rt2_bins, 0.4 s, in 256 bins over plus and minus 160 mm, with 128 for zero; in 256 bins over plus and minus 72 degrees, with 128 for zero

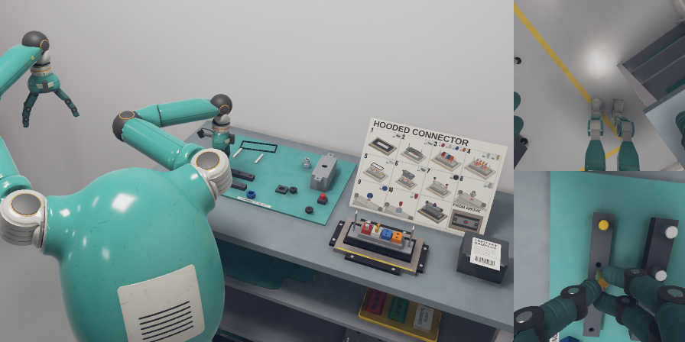R 359 -392 73, 1 0 -100, 74 -67 0, 0, tips 0 -7 145, 12 11 148, -12 2 144. L 552 98 274, 0 0 -100, 0 -100 0, 126, tips 0 75 145, 12 -74 147, -12 -74 147. Base. Camera -999 208 1031, 73 -40 -55, -46 -89 4

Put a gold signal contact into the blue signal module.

0 125 126 143 128 128 128 255 128 128 128 128 128 128 128 128 128 128 128 128 128 128 128 0 128 128 128 128 128 128 128 128 128 128 128 128
